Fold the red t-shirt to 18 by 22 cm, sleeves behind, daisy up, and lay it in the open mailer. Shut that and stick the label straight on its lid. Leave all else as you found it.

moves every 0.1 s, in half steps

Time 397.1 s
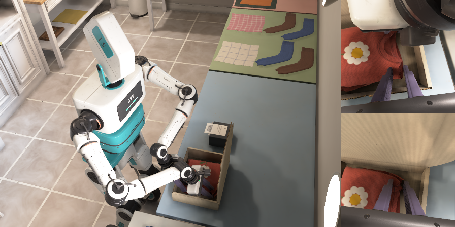C544 R526857478547588511477524406028e431781433 L495857487541591487471499404028e503769556

R497500488490502503500 L495500490490504505500
R497500490492504502500 L498500492490504503500
R498500494492502502500 L500500492492502502500
R498500496494500502500 L498500494494500502500
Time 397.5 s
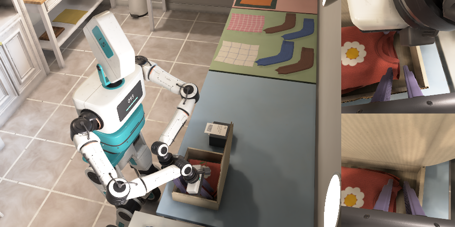C544 R525857476546589505475518405028e432781434 L495857485539590481469493405028e505769558

R498500496494502502500 L498500494494500502500
R498500496 L500500496
R500498498496500500500 L500500496496502500500
R500496496 L500494498
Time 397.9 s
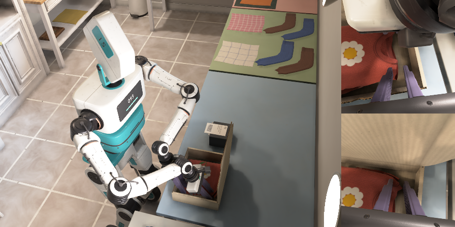C544 R525857475545589501474514404028e433780434 L494857484537590477469489406028e506769559

R500490500 L500490500
R500486500 L500486500
R500484500 L498484500
R500482500e502484496 L498482500
